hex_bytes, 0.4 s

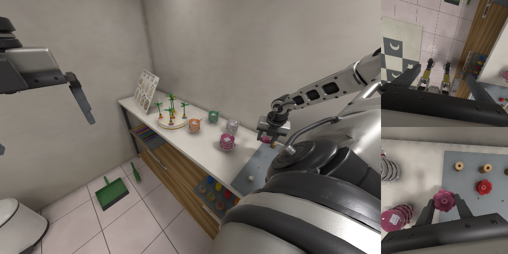R 360 398 466, 11 97 22, 89 0 -46, 47. L -247 131 179, 0 100 0, 71 0 71, 110. Base. Head -45 35. Camera 501, 0 57 82, 100 0 0

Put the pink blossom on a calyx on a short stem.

6DF43A5987677FAA48A89800800800800800800000800800800800800
